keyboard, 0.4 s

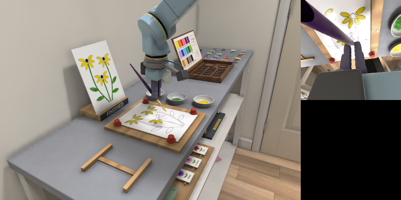R 2 267 592, -5 100 5, 51 -2 86, 7. Camera 355, -2 44 90, 100 5 0

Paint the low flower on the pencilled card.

> a14 f7 s11 x7
